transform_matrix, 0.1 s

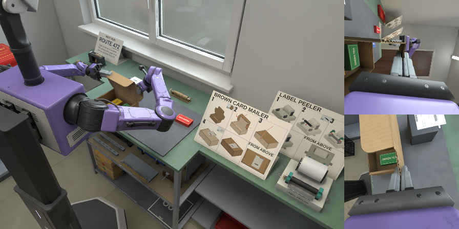R 579 -77 977, 12 60 -79, 98 -19 1, 7. L 583 141 1022, 12 -99 4, -13 3 99, 7. Base. Camera -400 -815 1830, 67 36 -65, 48 -88 1
right matrix: 0.143 0.983 0.118 0.579 0.778 -0.185 0.600 -0.077 0.612 0.006 -0.791 0.977; gripper: 0.007
left matrix: 0.984 -0.129 0.124 0.583 0.129 0.028 -0.991 0.141 0.125 0.991 0.044 1.022; gripper: 0.007
base: 0.000 0.000 0.000

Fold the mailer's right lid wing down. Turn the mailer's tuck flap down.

right matrix: 0.147 0.982 0.115 0.579 0.772 -0.187 0.607 -0.078 0.618 -0.001 -0.786 0.977; gripper: 0.000
left matrix: 0.979 0.161 0.123 0.583 0.130 -0.031 -0.991 0.140 -0.156 0.986 -0.051 1.032; gripper: 0.000
